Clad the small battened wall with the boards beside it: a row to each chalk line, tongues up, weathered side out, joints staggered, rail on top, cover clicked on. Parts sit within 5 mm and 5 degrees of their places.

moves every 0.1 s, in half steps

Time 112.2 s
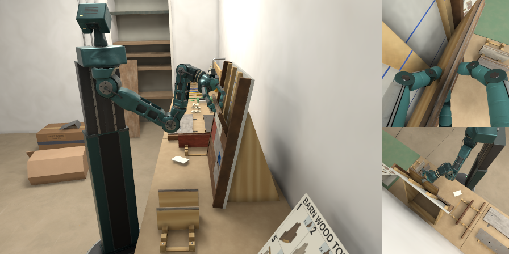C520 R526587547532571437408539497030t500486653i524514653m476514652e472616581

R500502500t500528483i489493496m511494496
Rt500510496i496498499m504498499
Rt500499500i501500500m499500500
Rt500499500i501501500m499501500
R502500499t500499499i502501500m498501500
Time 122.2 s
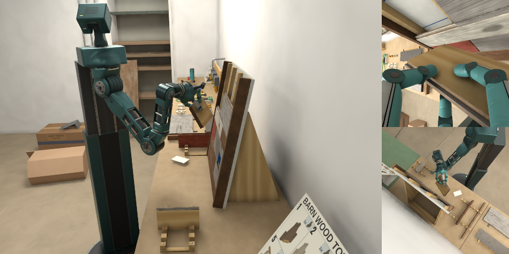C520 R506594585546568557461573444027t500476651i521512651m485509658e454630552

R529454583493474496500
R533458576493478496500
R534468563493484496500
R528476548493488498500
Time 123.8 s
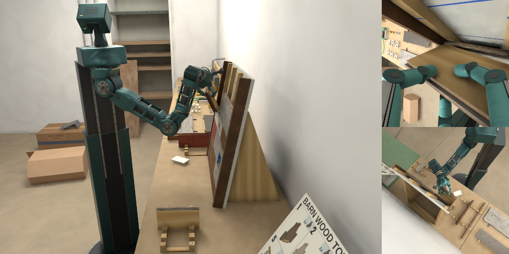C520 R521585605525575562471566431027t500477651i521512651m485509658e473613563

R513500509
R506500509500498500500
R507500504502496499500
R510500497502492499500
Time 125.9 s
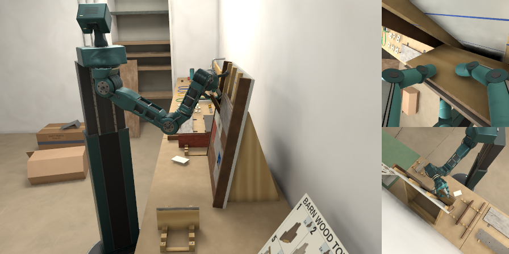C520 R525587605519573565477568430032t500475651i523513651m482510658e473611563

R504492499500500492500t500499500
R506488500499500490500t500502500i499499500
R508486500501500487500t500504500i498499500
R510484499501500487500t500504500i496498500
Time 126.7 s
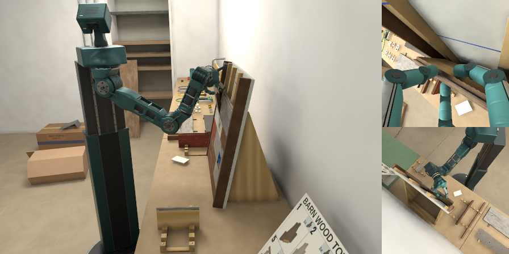C520 R531581605536566565494572431028t500478651i520511651m480511657e474610562

R517492502499500473500t500498500i501500500m502499498
R511494501501500473500t500497501i501501501m501499497
R506496500502500468500
R506496498501500465500i501501501m498501499
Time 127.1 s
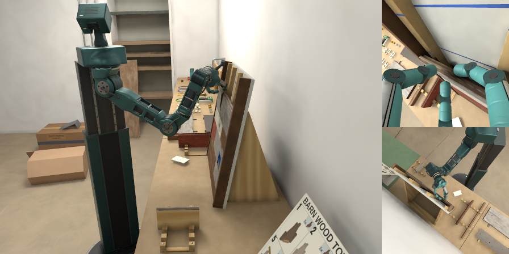C520 R534579605550557565509571431029t500476651i521512651m482510655e472614563

R506498498500500463500
R508498500501500465500t500499500m498501499
R506498500500500477500t500499501m495503499
Rt500499501i501501501m496502499
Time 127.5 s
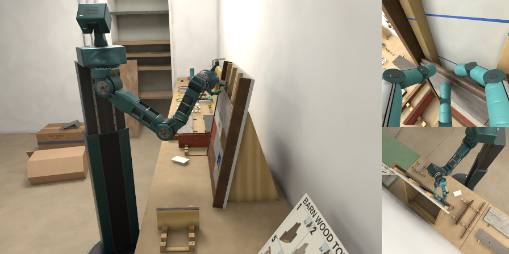C520 R536578605562544565526567431032t500475652i521512652m480512654e468619563

Rt500499501m497502499
Rt500499500
R494498500m500500499
R471488500
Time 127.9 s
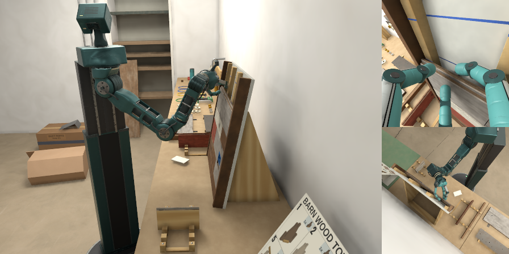C520 R536578605562544565526567431036t500474652i523513653m477513653e468619563

R448480493501502502500
R440490469504510507500
R442510439506518513500
R455528419509524516500
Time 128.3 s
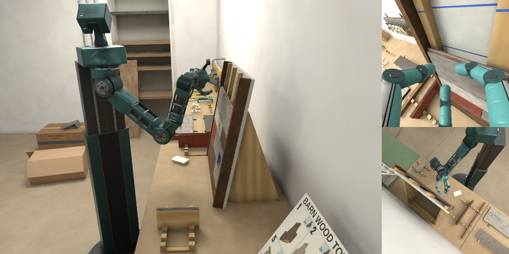C520 R524577598565545561517570430036t500474652i523513653m477513652e464623558

R469540411509528518500
R478548411509530518500
R478548413509530518500
R479548415510530520500
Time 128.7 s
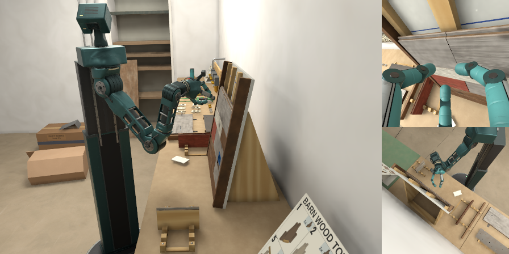C520 R518586579571550550493575435036t500474652i523513653m477513652e452631551

R480548412510530520500
R480550412509530518500
R480550412509532516500
R480548412509532516500
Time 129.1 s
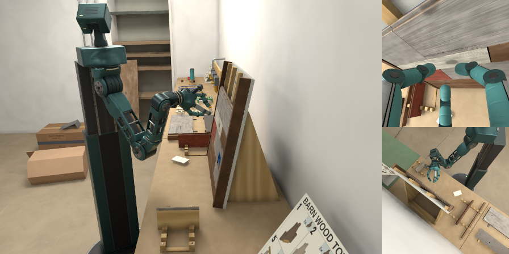C520 R514597559573557538468577445036t500474652i523513653m477513652e441637547

R481548414509532518500
R479550415509532516500
R476550413511532516500
R476550413512532515500
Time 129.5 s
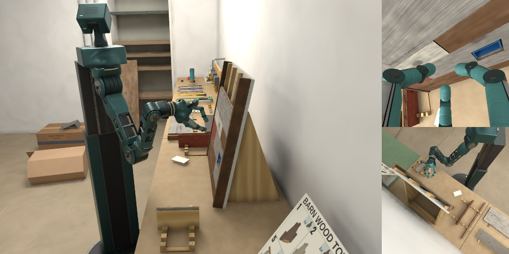C520 R509608540573563525448576461036t500474652i523513653m477513652e432640545

R476550413510532514500
R476550413510532514500
R476550413512532513500
R474552414512532513500
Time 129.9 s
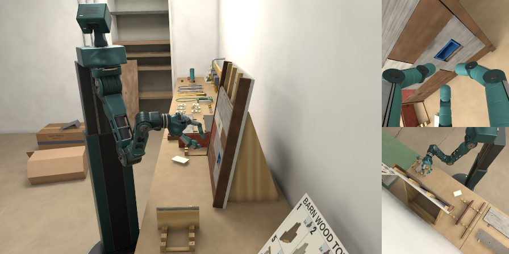C520 R504619520571569514433572483036t500474652i523513653m477513652e426642544

R472552414510532514500
R472552414510534514500
R473552416512534513500
R473554416512532513500
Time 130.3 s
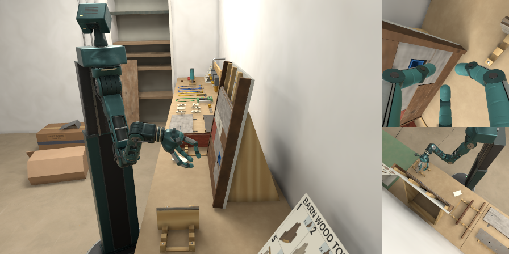C520 R497631501566575503425566507036t500474652i523513653m477513652e421643543

R473556416510532514500
R471558417510532514500
R470558419509534512500
R471558425509532512500
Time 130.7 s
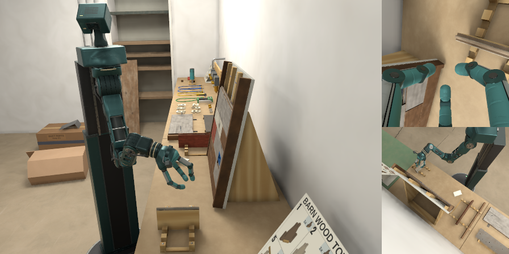C520 R491644483558581495423557531036t500474652i523513653m477513652e419643541

R473558433509530512500
R478552444509524510500
R483542459506520507500
R490524478503512503500
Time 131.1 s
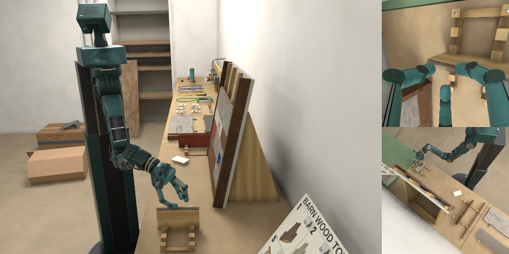C520 R486655470551586491427549548036t500474652i523513653m477513652e419642539

hold
hold
hold
hold
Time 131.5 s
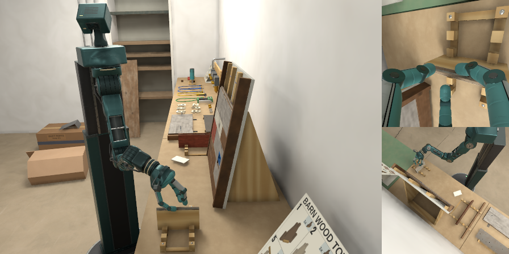C520 R485656470550586490428548550036t500474652i523513653m477513652e419642539

hold
R502516499499500502500
R504532501
R502538501
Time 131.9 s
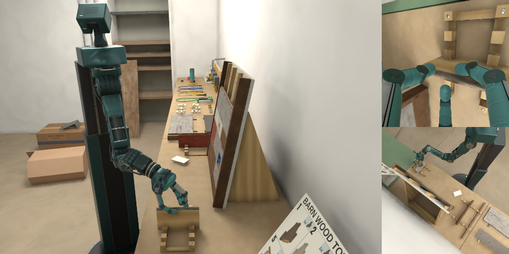C520 R486661470549586490427547549036t500474652i523513653m477513652e419642540

R500536500
R500530500
R501522502
R499514504
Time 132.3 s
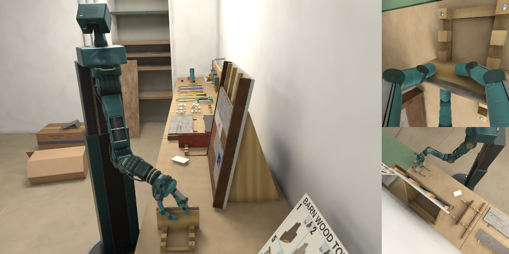C520 R486667470549586490427547549036t500474652i523513653m477513652e418643542

R499508504
hold
R501500502
hold
hold
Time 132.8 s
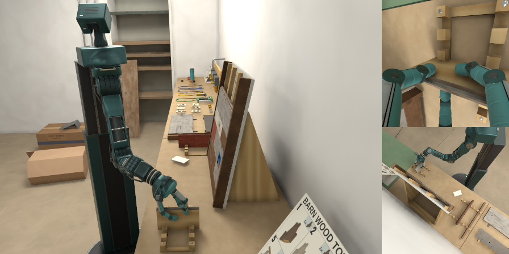C520 R486667470549586490427548549036t500474652i523513653m477513652e418644543

Rt500501500i499500500m509495500
Rm514492500
Rm514492499
Rm515491497
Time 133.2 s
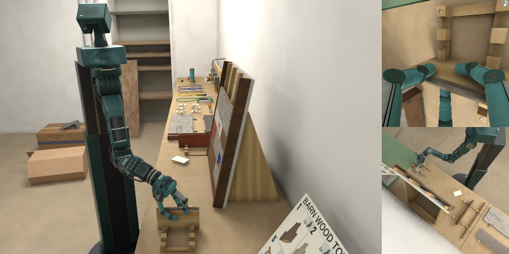C520 R486667471549586490427548549030t500474653i523513653m485509654e418644543

Ri499499499m517490496
Rt500502499i498499498m518490494
Rt500504499i497498497
Rt500505499i495497497m518490492
Rt500507498i494496497
Rt500508498i492496498
R501502498498500501500
hold
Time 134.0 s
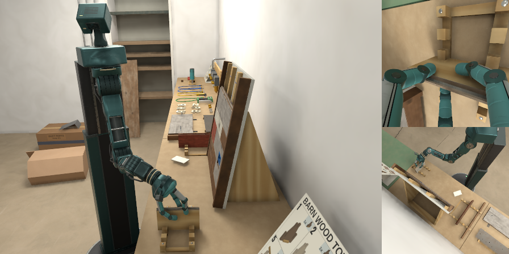C520 R486667471549586490427548549029t500474653i523513653m485508657e418644543

R502498499
R502482499
R502460499
R502432501498498499500
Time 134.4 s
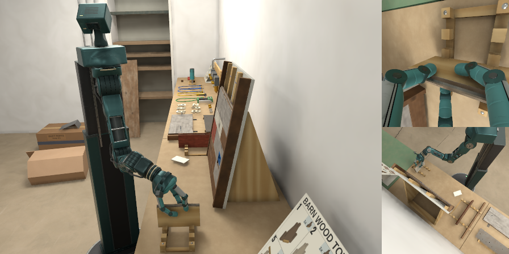C520 R486661471549586490427547549029t500475653i522513652m485509658e418643542

R506412507499492498500
R515404517499482498500
R522404529497470497500
R529412538496464495500
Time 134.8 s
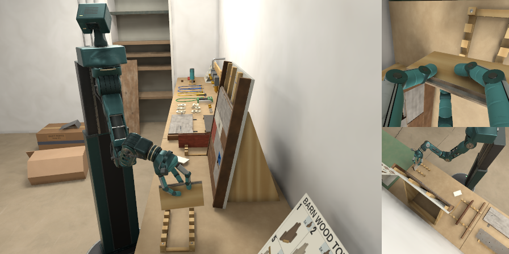C520 R490641475552585496421550536027t500476653i522512652m485509658e422638534

R529418540496462495500
R528422542496462495500
R528422540496462495500
R528424540496462493500
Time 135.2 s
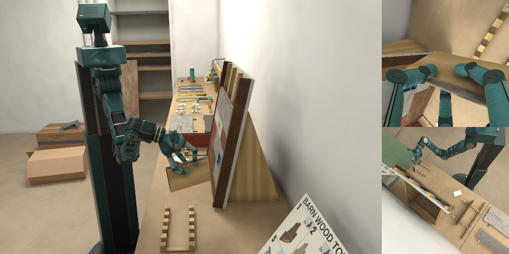C520 R496624484555583509417554511027t500476653i521512652m485509658e427631526

R528424540496462493500
R526426543496462495500
R527426545496462495500
R525428545496462495500
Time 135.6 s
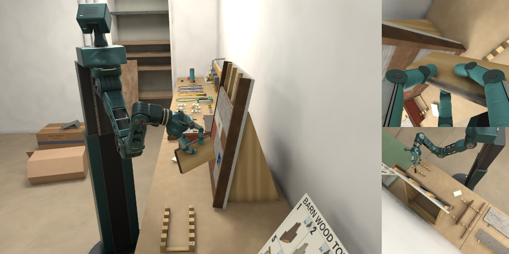C520 R502608494554581522420557485027t500476653i521512652m485509658e434621519

R524426543496462493500
R525426545494462493500
R525428545495464495500
R525428547495464495500
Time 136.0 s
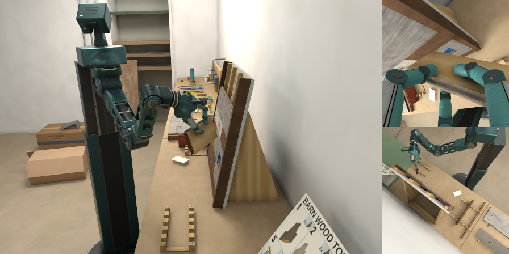C520 R507592504549580533430559461027t500476653i521512652m485509658e442608514

R525426547496462493500
R526428549495462491500
R528430550494464491500
R530430550494464491500
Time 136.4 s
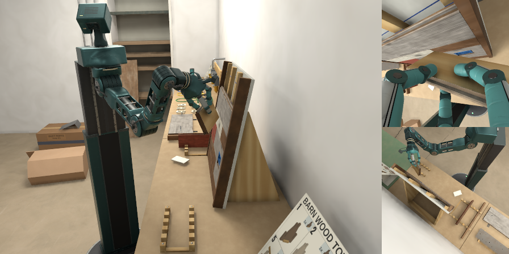C520 R513577515543579543447561441027t500476653i521512652m485509658e451594513

R533432551494464491500
R537438552492466492500
R541446551491468490500
R541456543491474490500
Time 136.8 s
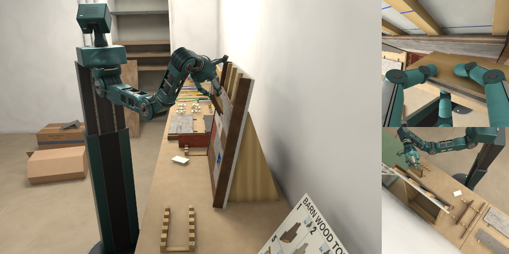C520 R521564527537579548468560426027t500476653i521512652m485509658e461578517

R536470534494480491500
R522484519496490495500
hold
R499498498499500498500
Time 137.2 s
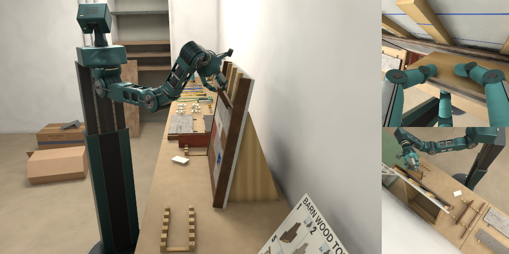C520 R525561530536580549475559423027t500476653i521512652m485509658e465571520

hold
hold
R498500499499502502500
R497500497497504505500
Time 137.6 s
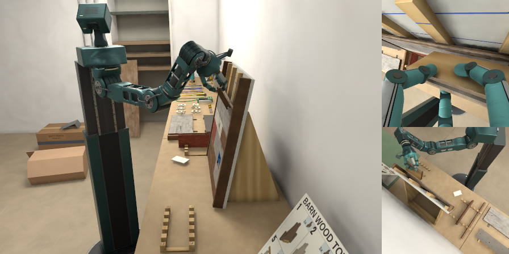C520 R525561530536580548474558423027t500476653i521512652m485509658e465571520

R512500497497504505500
R529502498500502506500
R534504497500500506500
R530504496500500506500
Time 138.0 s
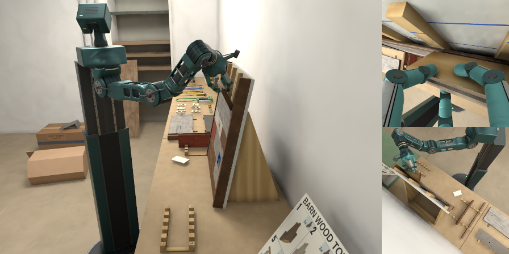C520 R530562529532582547470556423027t500476653i521512652m485509658e466566522

R517504493
R506502490
R502504491
R499506496
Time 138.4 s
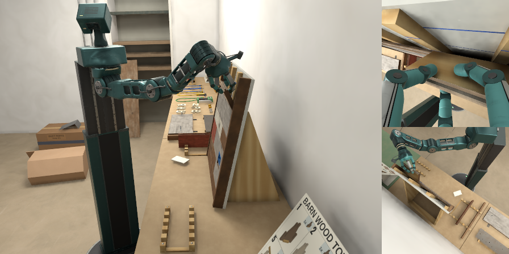C520 R532563528531582547470556423027t500476653i521512652m485509658e467561522

R499510498
R499510498
R499508498
R499504496
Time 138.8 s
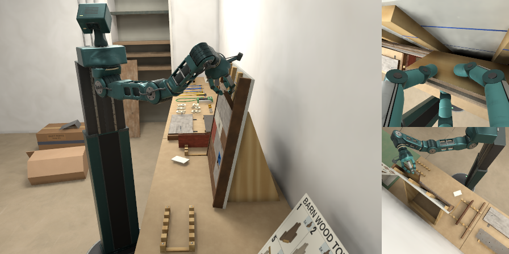C520 R532564528532582547470556423026t500477653i521512652m485509658e467564522

hold
Rt500497500i502501501
Rm514492494
Rt500499500i501500500m505497498
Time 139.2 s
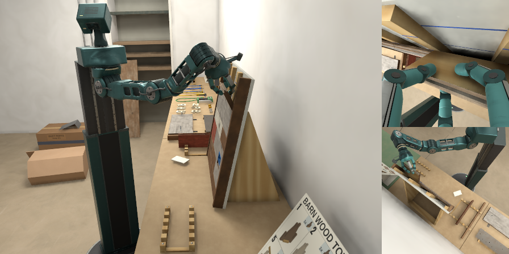C520 R532564528532582547470556423029t500474653i523513653m485508658e467564522

Rt500502500i499499499m499501500
R501502498500500500500t500501500i499500499m498501500
Rt500499500i501500500m499501500
R502498499501500498500t500498500i502501500m499501499
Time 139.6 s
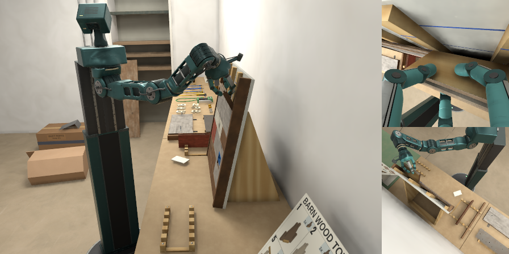C520 R532565527532582547470556423031t500475653i522513652m482510658e467564522

R502494501501500496500t500495500i506503500m497502498
R504492501500500494500t500497500m496502495
R504490501500500492500t500499500i503502501m494503496
R506488500502500491500t500502500i500500501
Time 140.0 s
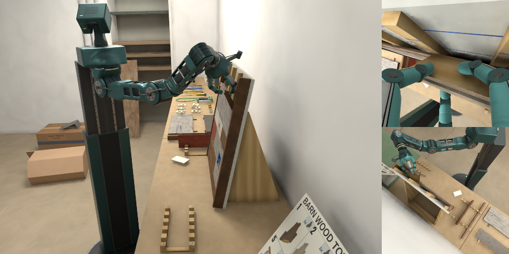C520 R533563528536580547473558423041t500472653i527516652m478513654e467564522

R506486500501500489500i498499501m498501499
R511484501500500484500i496498500m500500499
R515482500500500477500i496498500
R519484501501500475500
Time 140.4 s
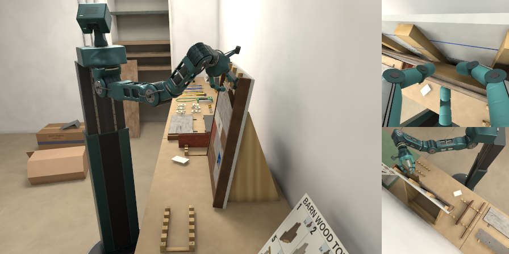C520 R536559528547574548481561423037t500473653i524514653m477514653e466566521

R521486501501500475500
R521492501499500475500
R518496499499500475500
R510498499500500471500
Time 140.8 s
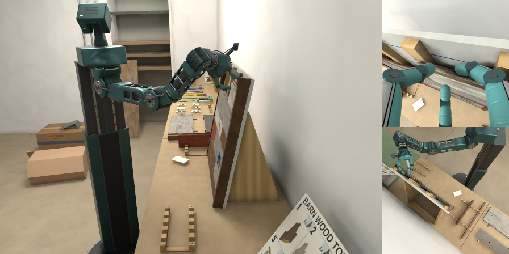C520 R541557528560564548493563423037t500473653i523513653m477513653e466570521

R502498499501500466500
R500498500500500477500
hold
hold
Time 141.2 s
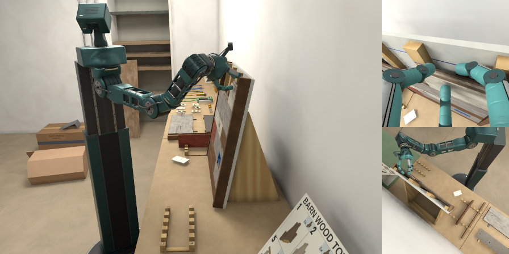C520 R541556528568556547502564423037t500473653i523513653m477513653e465578521

hold
hold
R471488500
R443478503
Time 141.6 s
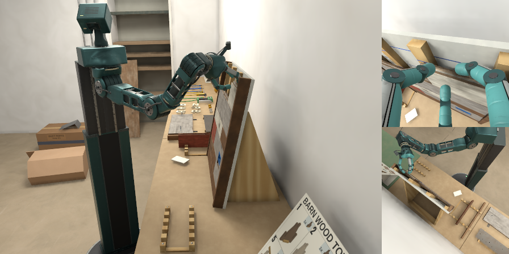C520 R537555528568556547502564423037t500473653i523513653m477513653e464579520

R431492529496498501500
R438516561492496502500
R456540582488494503500
R475556592486494504500
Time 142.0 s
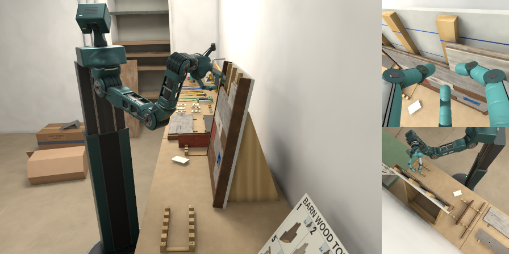C520 R525560541566560545503558419037t500473653i523513653m477513653e462590522

R484562593488494503500
R485564589490496503500
R486564587490496501500
R488566586490496501500
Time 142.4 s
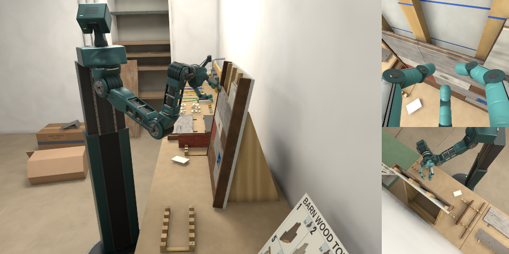C520 R523574560565564541504551414037t500473653i523513653m477513653e465605534

R489566588490496503500
R491566589492496502500
R491566588492498500500
R490566586490498501500
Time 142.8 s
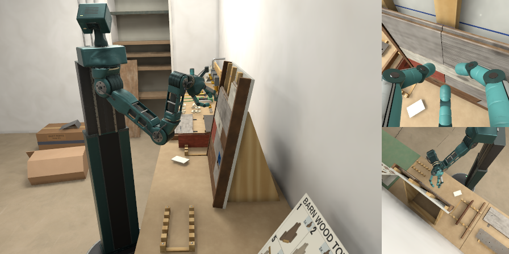C520 R521589580564567538505545411037t500473653i523513653m477513653e464618549

R488566586490498501500
R486566587492498500500
R484564587492498500500
R484564587490498501500
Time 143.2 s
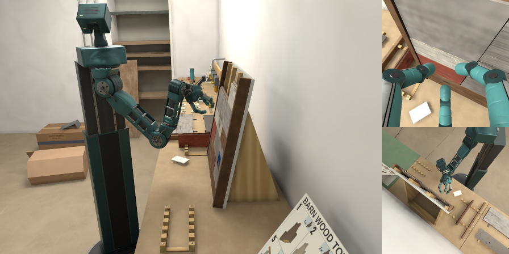C520 R518603598563570534506538408037t500473653i523513653m477513653e459629565

R484564587490498501500
R482564588492498502500
R482564588492498502500
R484564587490498501500
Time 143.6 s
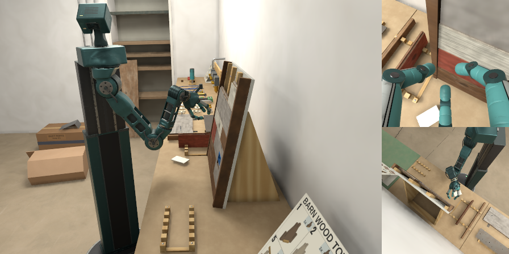C520 R514617618562573529507532405037t500473653i523513653m477513653e450638580

R486566585489498499500
R488568584489498499500
R492570585488500501500
R496572584487500499500
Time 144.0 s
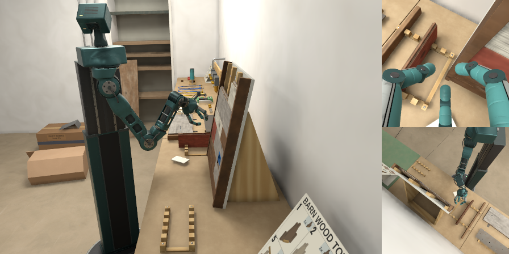C520 R512632636561576522507523403037t500473653i523513653m477513653e439643590

R502572582489500499500
R505574579489500499500
R510570576489500497500
R511568572489500497500
